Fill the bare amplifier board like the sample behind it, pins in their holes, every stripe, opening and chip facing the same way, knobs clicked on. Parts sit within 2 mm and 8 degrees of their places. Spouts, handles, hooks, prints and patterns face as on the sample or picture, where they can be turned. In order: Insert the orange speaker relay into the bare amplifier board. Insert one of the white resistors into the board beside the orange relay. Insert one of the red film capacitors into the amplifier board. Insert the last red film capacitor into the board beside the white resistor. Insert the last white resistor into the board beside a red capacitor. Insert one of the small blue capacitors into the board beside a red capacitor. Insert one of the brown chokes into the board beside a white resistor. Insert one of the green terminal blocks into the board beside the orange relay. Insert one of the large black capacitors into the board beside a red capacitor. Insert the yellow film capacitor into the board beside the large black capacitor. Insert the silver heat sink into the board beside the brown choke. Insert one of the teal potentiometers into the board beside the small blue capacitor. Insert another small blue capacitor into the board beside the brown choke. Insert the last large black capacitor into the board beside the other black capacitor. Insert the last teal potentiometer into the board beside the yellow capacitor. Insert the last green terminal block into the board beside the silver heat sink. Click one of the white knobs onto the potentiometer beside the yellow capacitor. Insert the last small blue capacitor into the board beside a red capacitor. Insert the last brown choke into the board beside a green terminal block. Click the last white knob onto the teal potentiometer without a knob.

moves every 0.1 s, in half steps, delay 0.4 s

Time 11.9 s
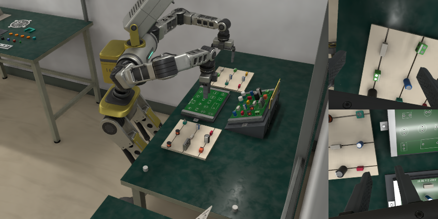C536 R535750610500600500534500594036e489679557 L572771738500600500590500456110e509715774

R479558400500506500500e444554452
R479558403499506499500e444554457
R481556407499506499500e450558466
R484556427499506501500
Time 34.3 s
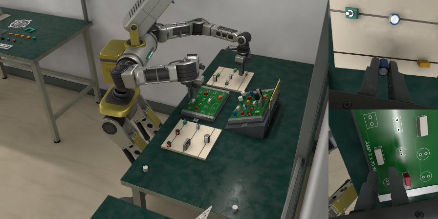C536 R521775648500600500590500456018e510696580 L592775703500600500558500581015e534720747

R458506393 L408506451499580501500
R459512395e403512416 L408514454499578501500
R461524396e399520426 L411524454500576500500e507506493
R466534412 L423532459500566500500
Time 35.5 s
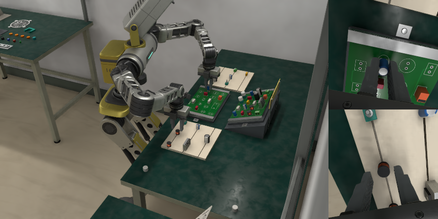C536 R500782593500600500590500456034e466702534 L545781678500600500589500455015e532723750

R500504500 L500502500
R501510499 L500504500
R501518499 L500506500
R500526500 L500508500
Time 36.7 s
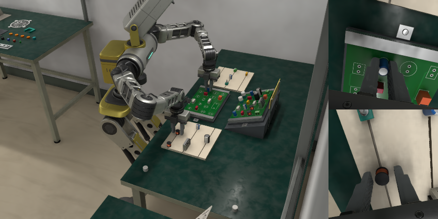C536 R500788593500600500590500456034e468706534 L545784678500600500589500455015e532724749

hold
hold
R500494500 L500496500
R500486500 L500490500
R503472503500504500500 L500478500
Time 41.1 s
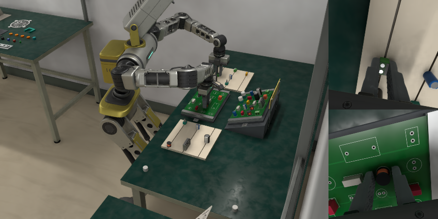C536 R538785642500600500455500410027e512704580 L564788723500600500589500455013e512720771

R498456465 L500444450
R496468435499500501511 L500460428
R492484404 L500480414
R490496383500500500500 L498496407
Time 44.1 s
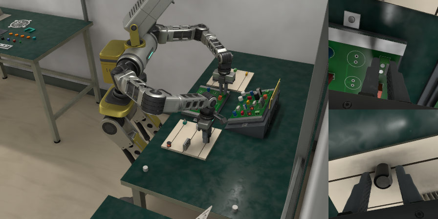C536 R533785576500600500455500411038e478704539 L564785669500600500589500455013e539725736

R500500500
hold
R500494500 L500496500
R500486500 L500490500
R500470503500496500500 L503476503
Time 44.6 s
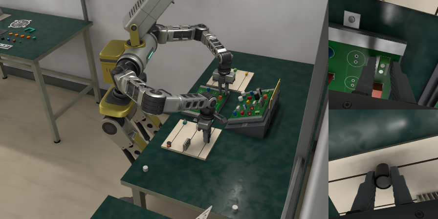C536 R533785576500600500455500411024e478704539 L564785669500600500589500455023e539725736

R502450510500492500500 L504460507
R505438527500474500500 L512454517
R510442551500448500500 L523458531
R514458572500426500500e540476530 L535470542500500500503
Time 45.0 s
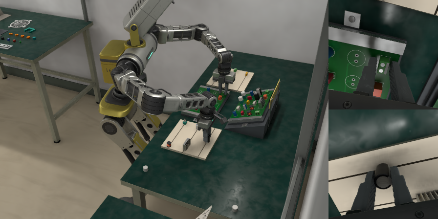C536 R533784576500600500455500411023e477704539 L564784669500600500589500455021e539724736

R517480586500410500500e555482541 L544484553
R519494593500402500500 L545494557
R518500597501398501500 L547500558
R518500597501398501500 L547502558
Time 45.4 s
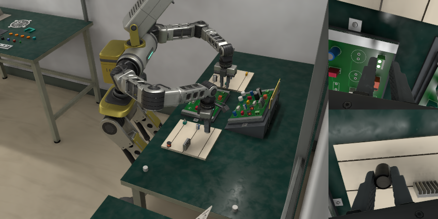C536 R534772582500600500475500403023e479699540 L567775672500600500589500455021e538721739

R519500596500398500500 L547500558
R519500596501398499500 L547500558
R519500596501400499500e551506568 L547500558e497490511
R518500594500400500500e547508573 L547500558
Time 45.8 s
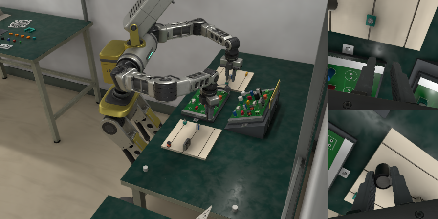C536 R538770599500600500535500406023e491697550 L575773683500600500589500455024e536719744

R518500594500398500500e543510577 L547500558
R519502596501398499500e537514577 L545502557
R519506596501398499500e533516581 L545504557
R518514594500400500500 L545514557
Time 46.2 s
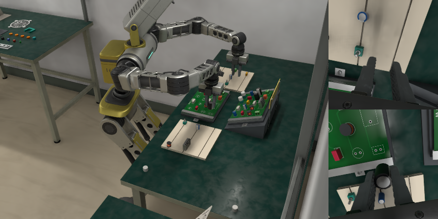C536 R542770623500600500594500466023e503699564 L586773697500600500589500455024e534718747

R518526592500402500500 L544528556
R515536580500416500500 L539538549
R511542561501436499500 L530542535
R508534535501460499500 L517532522
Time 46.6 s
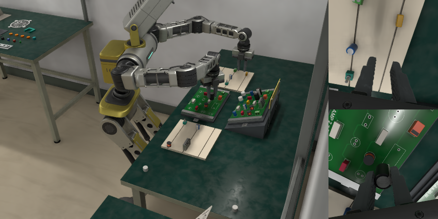C536 R545770641500600500595500531023e512702582 L595773708500600500589500455024e534718747

R503518514 L507516507
R501504501500496500500 L501504501
hold
hold
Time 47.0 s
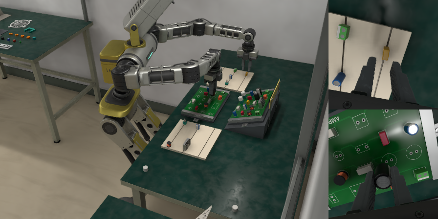C536 R549776660500600499555501583023e516709599 L604779720500600500589500455024e536721743

hold
R500502500 L499506499500492500500
R499506501 L500512497500486500500
R499510501 L500520497500488500500
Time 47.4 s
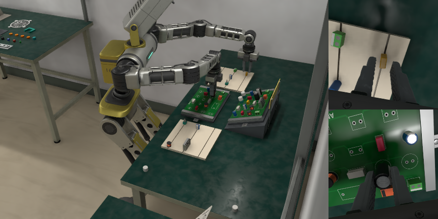C536 R549780663500600500544500590023e516711601 L605783721500600500589500455024e537722742

R500510500 L500524497500490500500
R500508500 L500520500
R500506500 L500510500
R500504500
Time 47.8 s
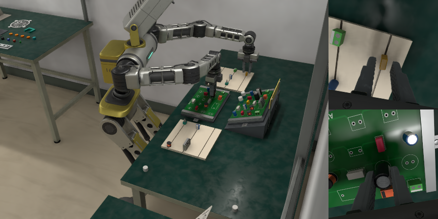C536 R549780663500600500545500589023e516711601 L605784721500600500592500460024e537722742

hold
hold
R500500500500500500510 L500500500500500500476
R500500500500500500509
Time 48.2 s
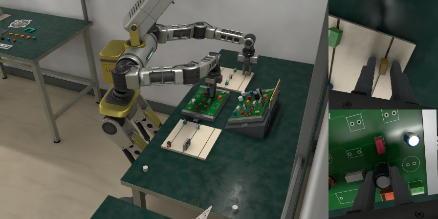C536 R549782663500600500545500589023e516712601 L605788721500600500593500464024e537724741

hold
hold
hold
R500494500 L500490500
R500486500 L500476500
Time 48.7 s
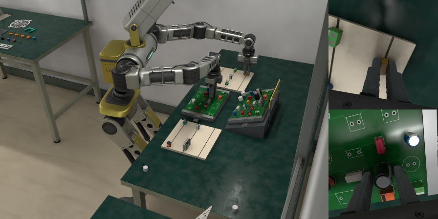C536 R549782663500600500545500590033e516712601 L605788721500600500593500464011e537724741

R500474500 L496452496
R499466499 L487434488
R497464492 L467432471e489466529
R491468480500500500531 L447440454501502501500
R479480452 L431462439
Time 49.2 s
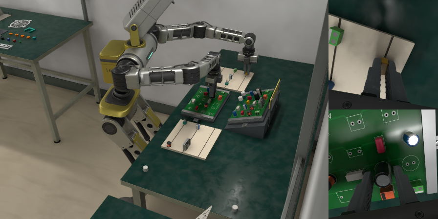C536 R549781663500600500545500589032e516711601 L605785721500600500593500464009e537723742

R467492424 L422486431499504501500
R458500399 L418498427
R451500387500500500500 L416500425499504501500
R448500381 L416502425
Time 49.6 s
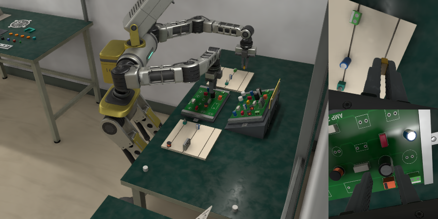C536 R549774662500600500545500590035e515707598 L600773716501600500593500464009e534717748

R449500379e441488391 L418502424500502503500
R449502379e428488393 L419502425500504503500
R448502378 L418500427
R446500380 L418500427500504500500e518496470
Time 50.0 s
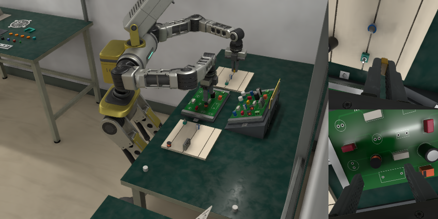C536 R540773641501600500545500590063e510704576 L582770700501600500592500461009e532717752

R448500381 L418502427
R449502379 L418504427499504501500
R449506379e383508435 L419510428
R449512382 L429526435499502501500
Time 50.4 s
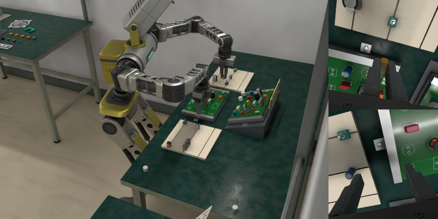C536 R529773615501600500545499590063e495703552 L564770684500600501591500459009e534718749

R454518389 L441540446500502500500
R461524413 L460550464500502500500
R475524440 L480550481
R488514469 L494534494
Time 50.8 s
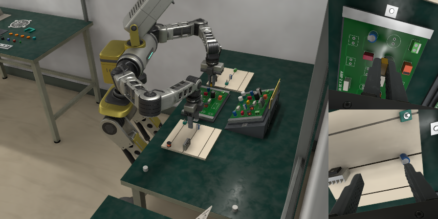C536 R518773589501600500544499590063e471705535 L546771668500600501590500457009e538719739

hold
hold
L500500500
hold
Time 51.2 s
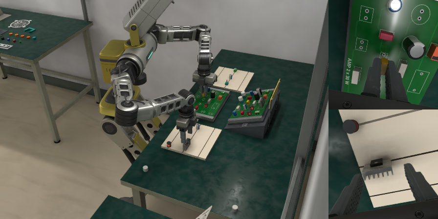C536 R510777571501600500544499590063e451709529 L537779659500600501590500456009e540724731

hold
R500508500 L500502500
R500518500 L500506500
R500528500 L500508500
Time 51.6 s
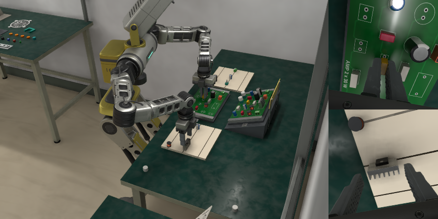C536 R509778569500600500544500590063e450709529 L537782659500600500590500456009e540725731

R500532500 L500508500
R500526500 L500508500
R500514500 L500508500
hold
hold
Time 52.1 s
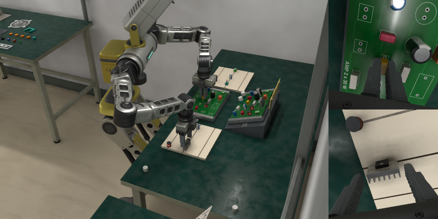C536 R509782568500600500545500590063e451710529 L537783659500600500590500456009e540726731

L500500500
hold
R501500499501500501460 L500500500500500500510
R500500500501500501460 L500500500500500500508
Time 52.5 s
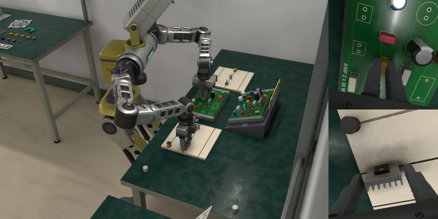C536 R509785569500600500545500590063e451711529 L537785659500600501590500456009e540727731

R500500500500500500460
R500500500500500500490
R500498500500500500490 L500498500
R500492500500500500490 L500494500
R501482501 L500484500
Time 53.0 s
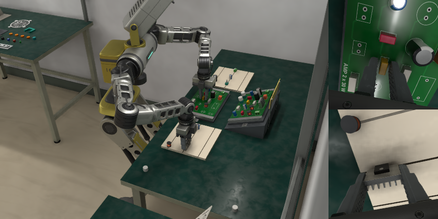C536 R509785568500600500544500590049e451711529 L537785659500600500590500456017e540727731

R504466507 L501468501
R510454518 L503456503
R524452542e545474510 L512454511
R538458570 L522460524500500500514
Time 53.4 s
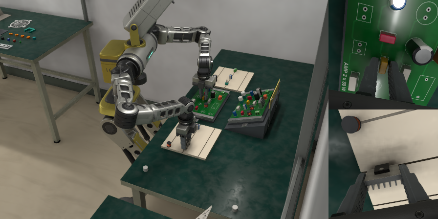C536 R509785568500600500544500590049e451711529 L537784659500600500590500456017e540726731

R552474591 L538476542
R559490603 L549492553
R562498609e617482560 L556500560
R563500610 L558500564e478488549
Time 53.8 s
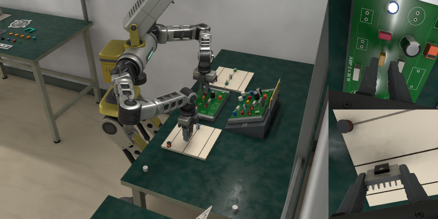C536 R513775575500600500545500590049e455708530 L538775661500600500590500456019e540722732

R563500608 L558500564
R562500609 L559500562
R562502609 L559504562
R562506609 L558506564
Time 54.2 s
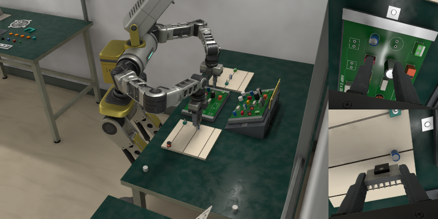C536 R525773597499600500544501590049e479703540 L549773672500600500590500456031e537720742

R562514606500500497500 L555514561
R557524599 L554522557
R546528577 L542526546
R532528553 L529526530
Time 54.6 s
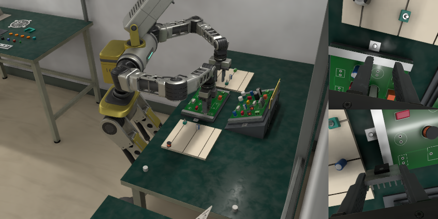C536 R537773618499600500545501589049e500703558 L560773684500600500590500456031e532719751

R518520525 L514516514
R507508507 L504506504
hold
hold
